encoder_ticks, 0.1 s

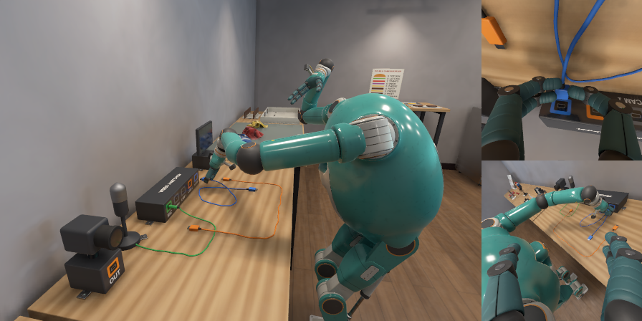R joints 52 68 57 143 -45 96 -38, 231 -211 399, 40 77 -49, 71 -60 -37, 126, tips 0 -75 146, 12 74 147, -12 74 147. L joints 93 28 -68 78 -127 74 160, 622 -35 42, 44 -12 -89, 5 99 -11, 11, tips 0 17 131, 12 -8 131, -12 -14 132. Torso joints 431. Base. Camera 269 982 518, 19 -92 -34, -98 -20 0
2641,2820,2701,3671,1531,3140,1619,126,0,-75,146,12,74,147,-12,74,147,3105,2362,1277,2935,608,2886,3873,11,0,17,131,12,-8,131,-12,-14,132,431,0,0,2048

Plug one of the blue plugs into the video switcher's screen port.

2641,2820,2701,3671,1531,3140,1619,126,0,-75,146,12,74,147,-12,74,147,3114,2354,1282,2907,616,2881,3854,0,0,-3,117,12,8,121,-12,4,121,431,0,0,2048
